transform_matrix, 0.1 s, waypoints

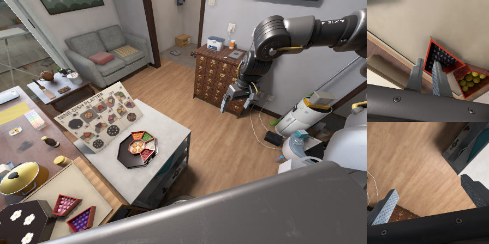R 453 -344 364, 0 0 -100, 0 100 0, 110. L 92 900 186, 0 0 -100, -93 37 0, 17. Base. Head -14 52. Camera 122 -18 771, 60 -15 -79, -24 -97 0
right matrix: -1.000 0.000 0.000 0.453 0.000 1.000 0.000 -0.344 0.000 0.000 -1.000 0.364; gripper: 0.110
left matrix: -0.366 -0.930 0.000 0.092 -0.930 0.366 0.001 0.900 -0.001 0.001 -1.000 0.186; gripper: 0.017
base: 0.000 0.000 0.000
head: -0.240 0.911

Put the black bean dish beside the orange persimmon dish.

right matrix: -1.000 0.000 -0.001 0.454 0.000 1.000 0.000 -0.343 0.001 0.000 -1.000 0.364
left matrix: -0.369 -0.929 -0.001 0.094 -0.929 0.369 0.002 0.899 -0.002 0.002 -1.000 0.185
